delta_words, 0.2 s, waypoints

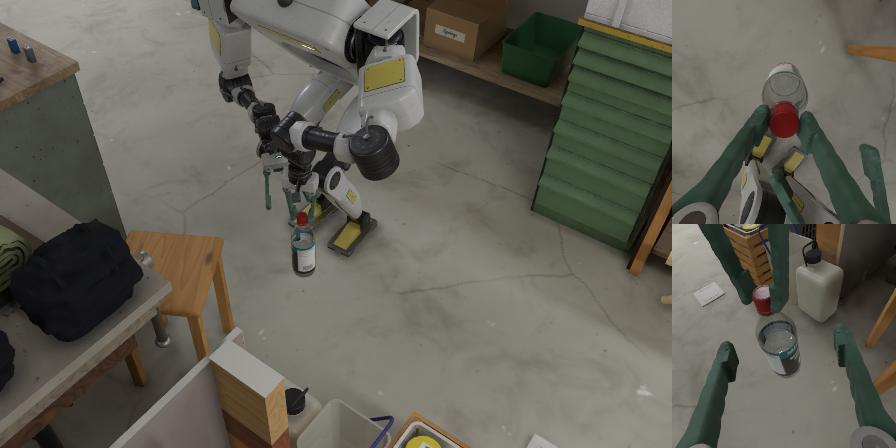R -148 1405 1515, 26 51 -82, -95 0 -30, 112. L -103 1395 1440, 0 100 0, -97 0 24, 33. Camera 1923, 0 70 71, 100 0 0

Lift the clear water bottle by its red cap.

R right 1 near 2 tipaway 0 L left 17 up 14 away 3 cw 4 close 32
